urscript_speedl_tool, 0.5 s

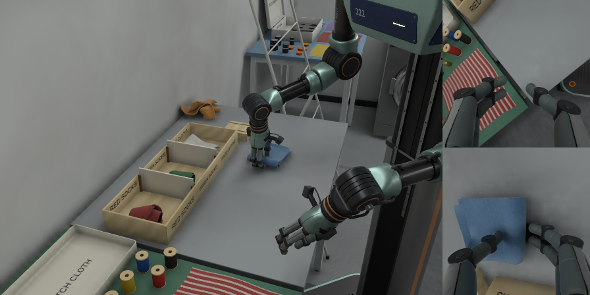R 138 775 1276, 15 95 27, -47 31 -83, 39, tips 0 -29 146, 12 28 146, -12 28 147. L 157 694 755, -46 85 26, 84 33 42, 30, tips 0 24 146, 12 -23 147, -12 -23 147. Base. Camera 800, -1 50 87, 100 1 0

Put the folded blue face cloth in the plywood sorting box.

speedl(in_tool([-0.001, -0.008, 0.004, 0.21, 0.00, 0.00]), a=5) # right
rq_move(196) # right
set_thumb([0.000, 0.015, -0.003]) # right
set_index([0.000, -0.010, -0.001]) # right
set_middle([0.000, -0.013, -0.003]) # right
speedl(in_tool([0.000, 0.000, 0.000, 0.00, 0.00, 0.00]), a=5) # left
rq_move(195) # left
set_thumb([0.000, 0.000, 0.000]) # left
set_index([0.000, 0.000, 0.000]) # left
set_middle([0.000, 0.000, 0.000]) # left
set_base([0.000, 0.000, 0.000])
